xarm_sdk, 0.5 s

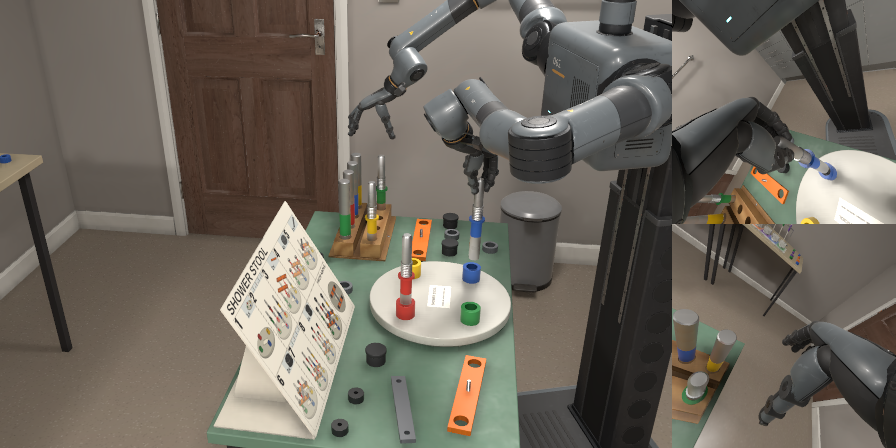R 441 -522 236, 0 -1 -100, 87 -50 1, 96, tips 17 -13 122, 29 106 123, 6 107 125, -18 107 121. L 295 -34 271, -2 -1 -100, 85 52 -2, 11, tips 16 -35 123, 25 -63 124, 6 -62 124, -14 -43 56. Base. Camera 801 1314 916, -12 -88 -46, -99 15 -3
right.set_servo_cartesian([440.6, -522.2, 236.2, 179.7, 0.5, 60.2])
right.set_gripper_position(850)
right.move_thumb(16.9, -12.7, 121.9)
right.move_index(29.1, 106.0, 123.5)
right.move_middle(5.6, 107.0, 124.6)
right.move_ring(-18.0, 106.8, 121.1)
left.set_servo_cartesian([294.6, -34.3, 270.8, -178.8, 0.1, 121.5])
left.set_gripper_position(96)
left.move_thumb(16.1, -35.2, 122.7)
left.move_index(24.9, -62.5, 124.2)
left.move_middle(5.6, -62.4, 124.2)
left.move_ring(-13.6, -42.8, 56.3)
base.move(0.0, 0.0, 0.0)

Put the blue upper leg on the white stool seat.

right.set_servo_cartesian([440.7, -522.4, 236.0, 179.7, 0.5, 60.2])
left.set_servo_cartesian([293.1, -34.0, 262.4, -179.0, -0.2, 121.2])
left.set_gripper_position(0)
left.move_thumb(22.1, -69.8, 105.2)
left.move_index(22.9, -43.0, 116.2)
left.move_middle(5.6, -42.8, 113.6)
left.move_ring(-13.4, -42.6, 56.5)
